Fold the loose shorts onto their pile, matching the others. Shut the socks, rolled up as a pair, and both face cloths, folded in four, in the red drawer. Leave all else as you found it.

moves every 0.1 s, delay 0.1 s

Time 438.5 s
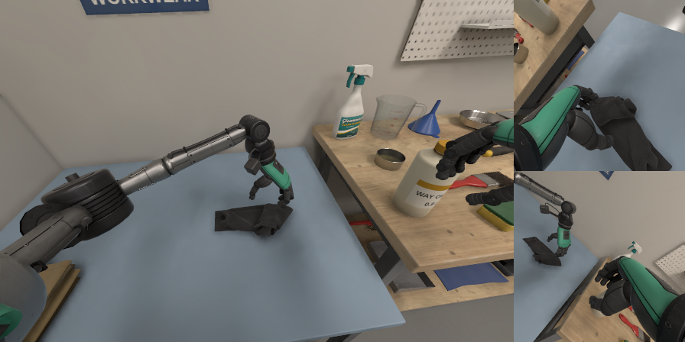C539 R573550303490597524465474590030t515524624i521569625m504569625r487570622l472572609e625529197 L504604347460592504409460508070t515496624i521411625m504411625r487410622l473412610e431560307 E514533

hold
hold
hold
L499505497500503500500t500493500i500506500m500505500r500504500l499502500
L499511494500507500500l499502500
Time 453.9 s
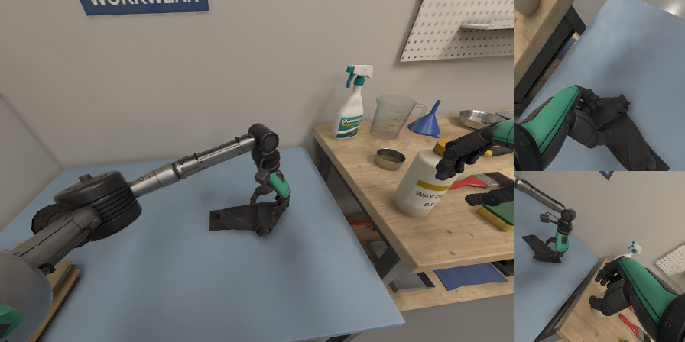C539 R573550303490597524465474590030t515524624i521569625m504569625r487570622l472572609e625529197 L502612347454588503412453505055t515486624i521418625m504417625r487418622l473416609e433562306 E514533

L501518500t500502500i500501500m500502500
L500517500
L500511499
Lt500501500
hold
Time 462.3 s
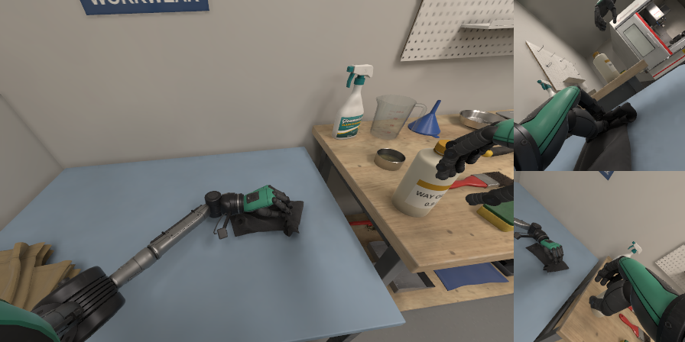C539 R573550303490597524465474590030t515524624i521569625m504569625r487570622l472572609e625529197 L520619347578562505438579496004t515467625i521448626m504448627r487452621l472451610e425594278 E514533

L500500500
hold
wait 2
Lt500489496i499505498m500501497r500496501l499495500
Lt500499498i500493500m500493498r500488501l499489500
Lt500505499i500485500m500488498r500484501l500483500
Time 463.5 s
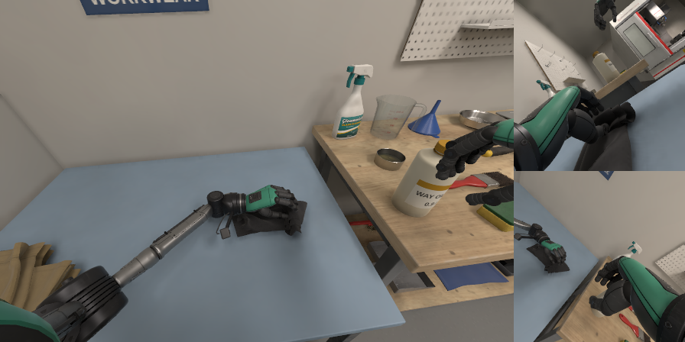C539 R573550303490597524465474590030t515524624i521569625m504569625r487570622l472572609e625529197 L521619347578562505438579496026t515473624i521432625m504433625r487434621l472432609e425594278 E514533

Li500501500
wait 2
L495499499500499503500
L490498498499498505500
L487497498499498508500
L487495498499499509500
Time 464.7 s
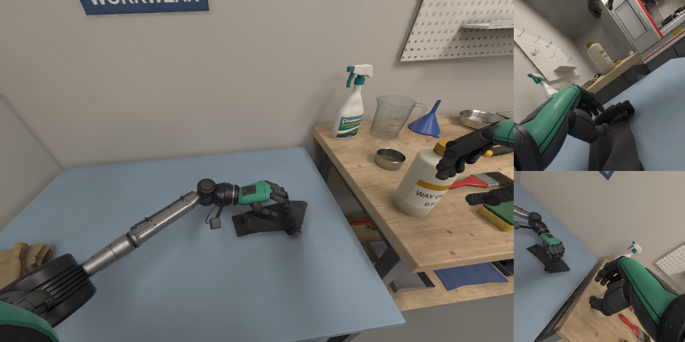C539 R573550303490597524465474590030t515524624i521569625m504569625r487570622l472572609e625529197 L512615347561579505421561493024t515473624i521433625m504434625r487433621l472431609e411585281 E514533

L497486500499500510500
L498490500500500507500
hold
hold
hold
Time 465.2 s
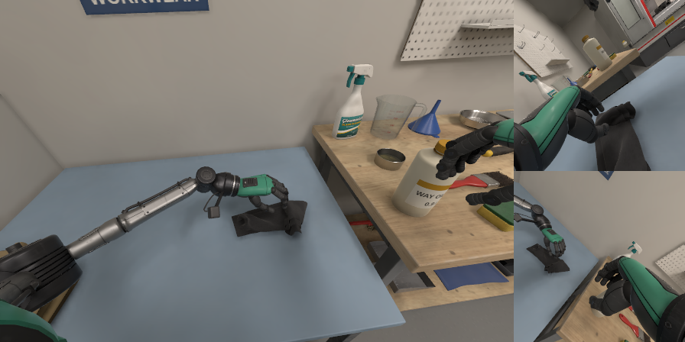C539 R573550303490597524465474590030t515524624i521569625m504569625r487570622l472572609e625529197 L511611346553585505415553492024t515473624i521433625m504434625r487433621l472431609e408579285 E514533

Lt504498500i500496501m500499501
Lt527487498i501477501m500487504r500494501l500499501
Lt546468485i503449492m500464504r498473503l497490500
L500499500t547450469i505438480m500433491r496444493l493475497
Lt523441457i504451475m500432478r496434478l490459486
Lt498451461i503474482r497453478l491461481
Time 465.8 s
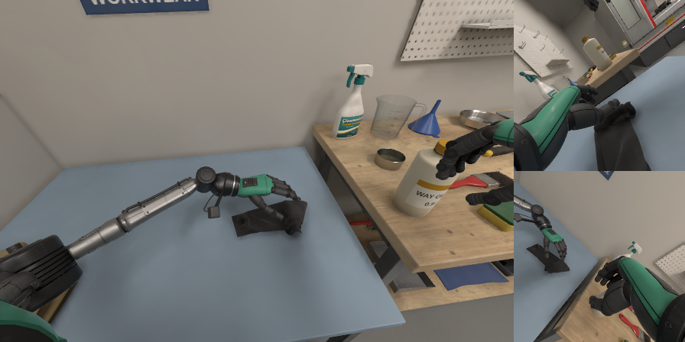C539 R573550303490597524465474590030t515524624i521569625m504569625r487570622l472572609e625529197 L511611346553585505415553492041t571426597i525370610m504371621r484381617l466407606e408579285 E514533

Lt486470476i501489490l495471480
Lt492490493i501493493m500490490r499491491
Lt493497499r500495494l499494493
L500500500t510507503
Lt510505499
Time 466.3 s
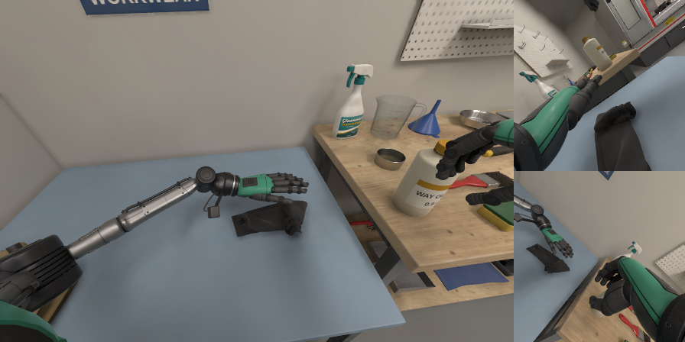C539 R573550303490597524465474590030t515524624i521569625m504569625r487570622l472572609e625529197 L511611346553585505415553492032t559399576i527357597m504347602r483356598l460378586e408579285 E514533

Lt510504497
Lt510504496
Lt511505497
Lt511506498
Lt511507498
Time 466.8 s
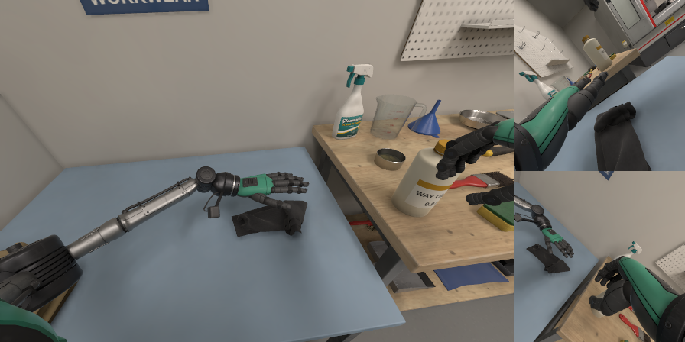C539 R573550303490597524465474590030t515524624i521569625m504569625r487570622l472572609e625529197 L511611346553585505415553492040t577407572i527357597m504347602r483355597l460377585e408579285 E514533

Lt510507498
Lt510508498
Lt509508497
Lt509508497
Lt509509497
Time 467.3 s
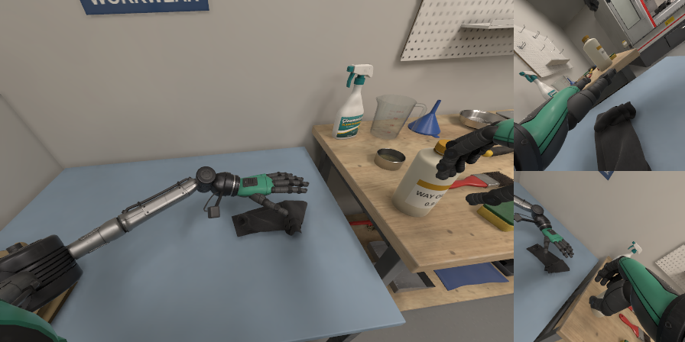C539 R573550303490597524465474590030t515524624i521569625m504569625r487570622l472572609e625529197 L511611346553585505415553492051t591418568i527357597m504347602r483355597l460377585e408579285 E514533

Lt509510498
L501500500t509510497
L506503500t508510497
L511505501500500501500t508510497
L514507501t508510495
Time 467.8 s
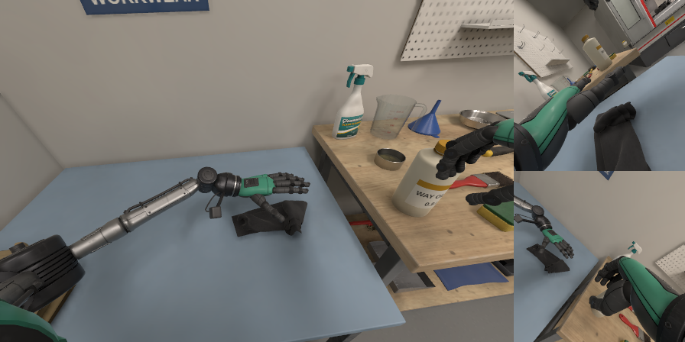C539 R573550303490597524465474590030t515524624i521569625m504569625r487570622l472572609e625529197 L513612347552585505415552492066t604432564i527357597m504347602r483355597l460377585e410579285 E514533

L514508501499500502500t507510495
L512510500t506509495
L511509500500500502500t506510495
L509510500t506511495
L509510500500499501500t505511495
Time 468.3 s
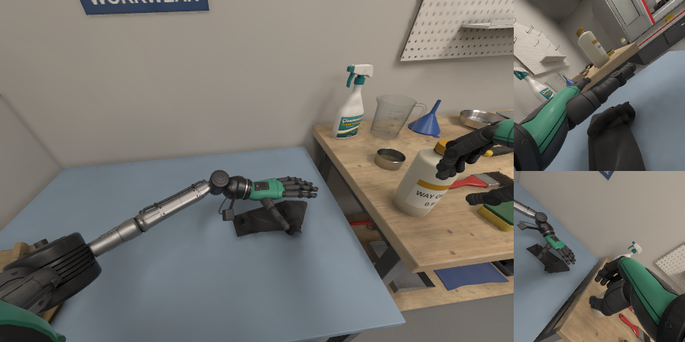C539 R573550303490597524465474590030t515524624i521569625m504569625r487570622l472572609e625529197 L519617347550587504414550492081t614447557i527357597m504347602r483355597l460377585e415581287 E514533

L508511501500499501500t505511495
L507511501500499502500t504511495
L506512500t504512495
L504513500500499501500t503511495
L504514500500499501500t503512495
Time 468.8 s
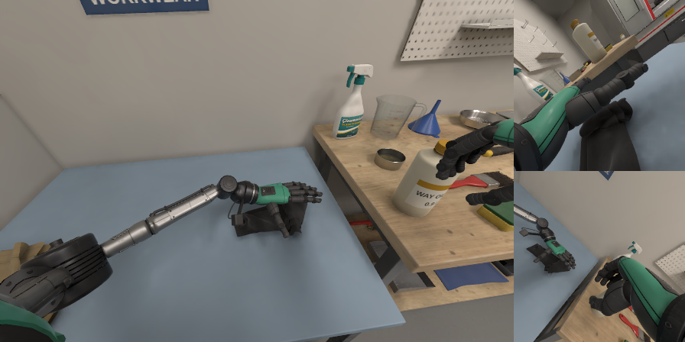C539 R573550303490597524465474590030t515524624i521569625m504569625r487570622l472572609e625529197 L522624347548588505413548490096t621465549i527357597m504347602r483355597l460377585e419583288 E514533

L503514500t502512494
L501515500500499501500t502512494
L499514500t501512494
L495514499t501512494
L492513499t500512494
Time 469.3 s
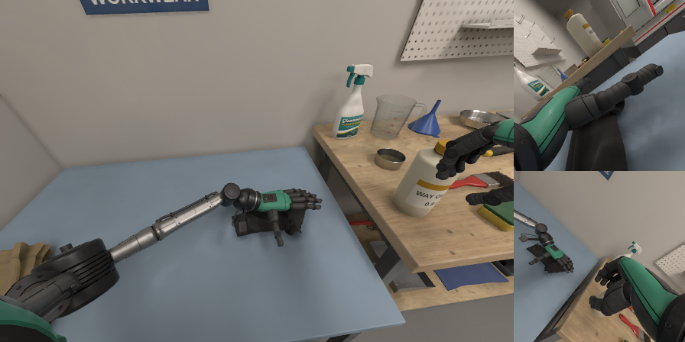C539 R573550303490597524465474590030t515524624i521569625m504569625r487570622l472572609e625529197 L522630347547588505412547490096t623481541i527357597m504347602r483355597l460377585e421586286 E514533

L490512499t500511494
L489510499t500509495e495500497
L489506498t500507495
L489502499t499505497
L489501498t499505498
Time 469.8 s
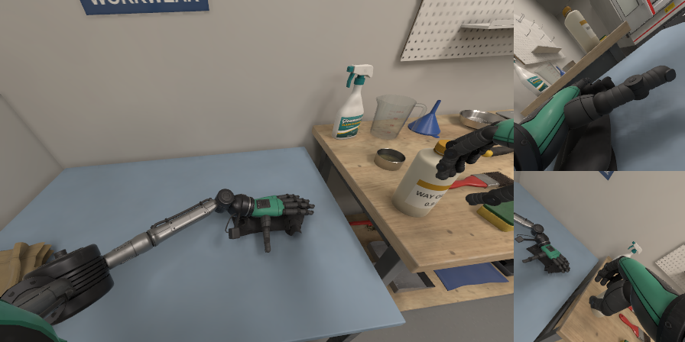C539 R573550303490597524465474590030t515524624i521569625m504569625r487570622l472572609e625529197 L517634347547588505412547489096t623491535i527357597m504347602r483355597l460377585e418586284 E514533

L488501499
L487501499t499504496
L486500499t500503497
L485500498
L485500498t500501498
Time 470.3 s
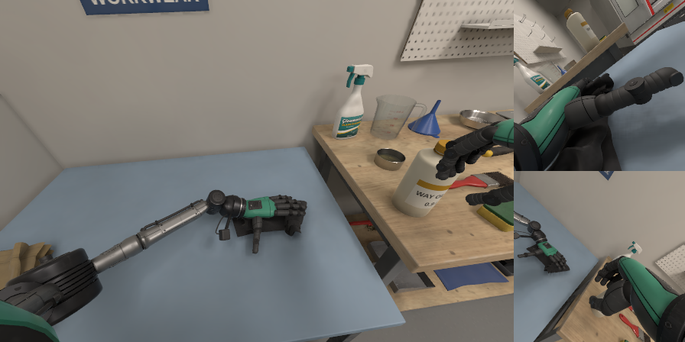C539 R573550303490597524465474590030t515524624i521569625m504569625r487570622l472572609e625529197 L510635346547588505412547489096t623496532i527357597m504347602r483355597l460377585e414586282 E514533

L485500498t499503500
L484500498
L483500497
L483500499t500500498
L489500499t500500498
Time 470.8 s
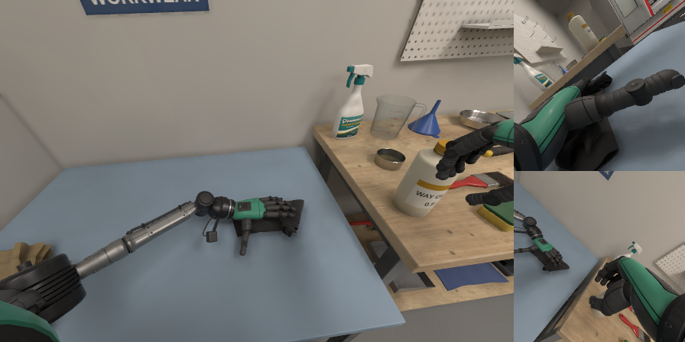C539 R573550303490597524465474590030t515524624i521569625m504569625r487570622l472572609e625529197 L502635345547588505412547490096t622499531i527357597m504347602r483355597l460377585e409585279 E514533

hold
Lt500500499
Lt500499499
hold
Lt500499499
Lt500500499
L499500500500500502500t500500499
L496501500500500506500t500500499
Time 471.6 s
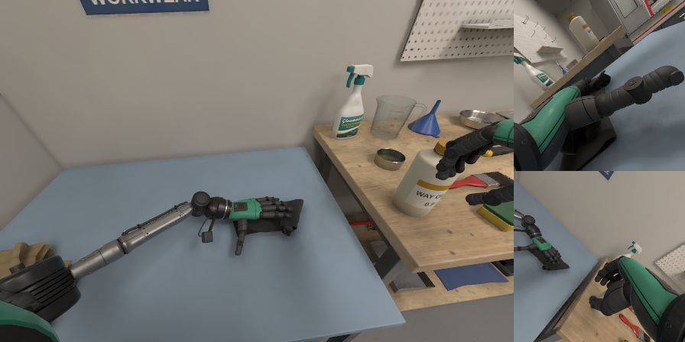C539 R573550303490597524465474590030t515524624i521569625m504569625r487570622l472572609e625529197 L501635345546589505412546490096t622498528i527357597m504347602r483355597l460377585e408584279 E514533

L493501499500499508500t500499499
L491501498499499507500
L489500499499500505500t500499499e491489503
L488500498500501504500t500500499e492490502
L487499499500500504500t500500499e492492500
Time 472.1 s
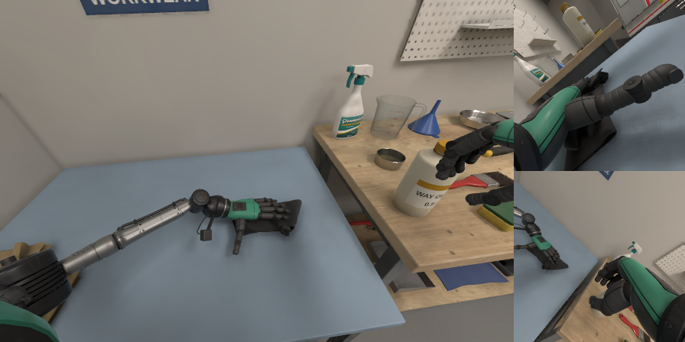C539 R573550303490596524465474590030t515524624i521569625m504569625r487570622l472572609e625529197 L497636345537593505408537489096t622497527i527356596m504347601r483355597l460377585e404580280 E514533

L488500498t500500499e493496498
L488500499t500499499
L488500498
L488500499t500499499
L488501498t500500499
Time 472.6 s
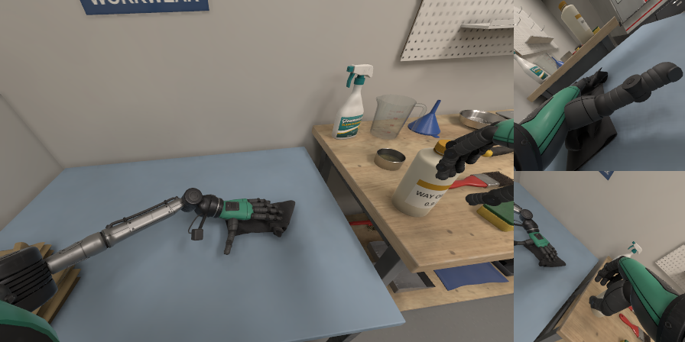C539 R573550303490597524465474590030t515524624i521569625m504569625r487570622l472572609e625529197 L491635344534594505407535489096t622496525i527356596m504346601r483355597l460377585e401578278 E514533

L488500499t500500499
L488500499t500500499
L488501499
L488501498
L488500499
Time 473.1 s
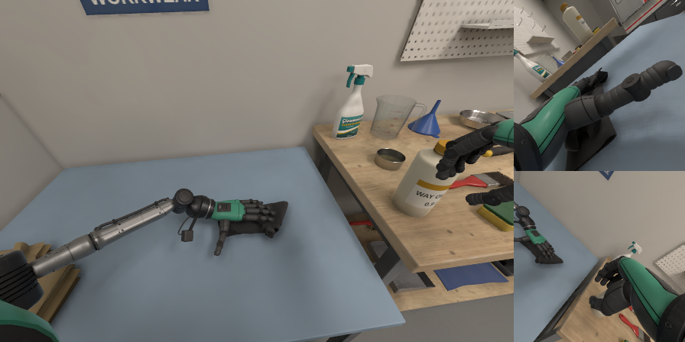C539 R573550303490597524465474590030t515524624i521569625m504569625r487570622l472572609e625529197 L485635343535594505407535489096t622496524i527356596m504346601r483355597l460377585e398576276 E514533

L488500498
L491500499
hold
hold
hold
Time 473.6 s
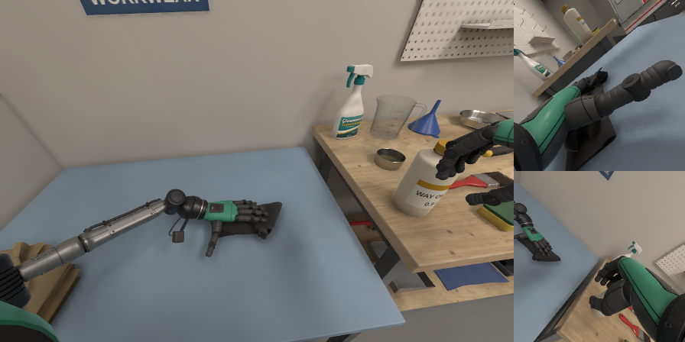C539 R573550303490597524465474590030t515524624i521569625m504569625r487570622l472572609e625529197 L481635343535594505407535489096t622496524i527356596m504346601r483355597l460377585e396576275 E514533

L500489500500500501500
L500478500499501502500
L502472501499502503500
L505474502500503503500
L511476504500504504500
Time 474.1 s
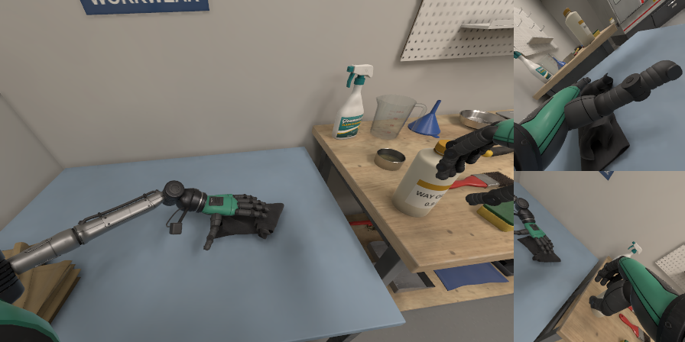C539 R573550303490597524465474590030t515524624i521569625m504569625r487570622l472572609e625529197 L481626343531595503406532491096t622496524i527356597m504347602r483355597l460377585e394572277 E514533

L516478505500505505500
L517483505499505504500e511496517
L510491503
hold
hold
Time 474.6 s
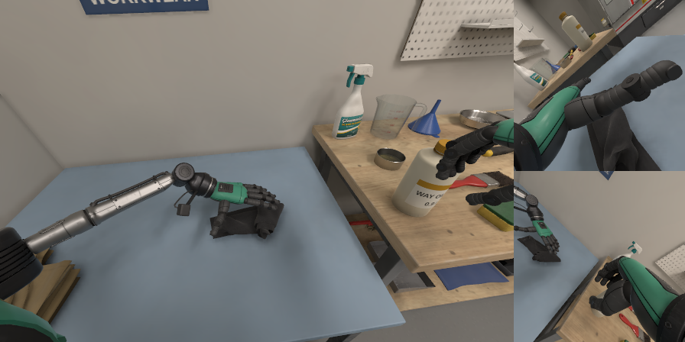C539 R573550303490597524465474590030t515524624i521569625m504569625r487570622l472572609e625529197 L487619344527596501404527496096t622496524i527356597m504347602r483355597l460377585e398570282 E514533

hold
Lt500503508i499503503m500501501
Lt490513540i498512513m500509509r500503504l500500501
Lt468521568i496523521m500521517r502512512l503504506
Lt436519578i495531522m500536520r503523519l507510512
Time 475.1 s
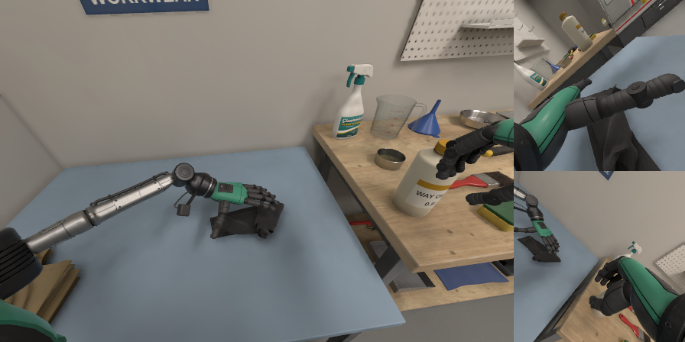C539 R573550303490597524465474590030t515524624i521569625m504569625r487570622l472572609e625529197 L487620344527596501404527496096t614508561i525367608m504355610r483359601l460378586e398570282 E514533

L500499500t408505562i496523515m500535515r504532520l509513513
Lt427497533i498516507l509513511
Lm500513502r502516506
Li500503501l503505504
Lt491498500m500503500
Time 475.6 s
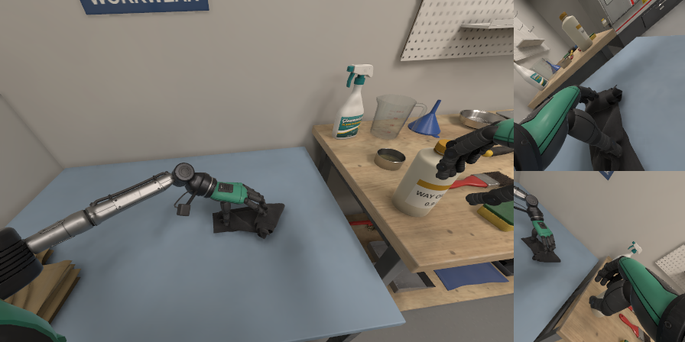C539 R573550303490597524465474590030t515524624i521569625m504569625r487570622l472572609e625529197 L487619344527596501404527496096t522513623i521394624m504393625r487392621l471394601e398570282 E514533

Lt494499500
Lt495500500
hold
hold
hold
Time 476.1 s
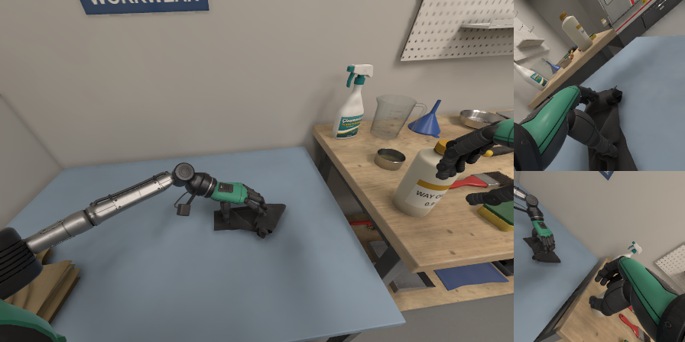C539 R573550303490597524465474590030t515524624i521569625m504569625r487570622l472572609e625529197 L487619344527596501404527496096t515513623i521394624m504393625r487393621l472395602e398570282 E514533

hold
L500493500500500502500
L500485500500501503500
L501481500500501504500
L501484500500501504500
L501487500500502504500
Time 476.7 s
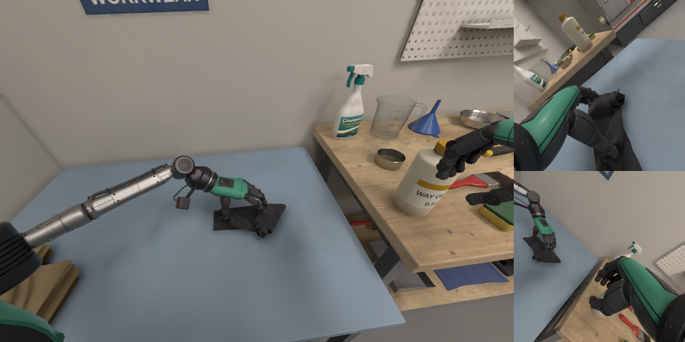C539 R573550303490597524465474590030t515524624i521569625m504569625r487570622l472572609e625529197 L487614344522597501403522497096t515512623i521394624m504393625r487393621l472395602e398567284 E514533

L502489500500503504500
hold
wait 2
L500499500
hold
L503497501501501502500t500495501i500511501m500506500r500506500l501504502
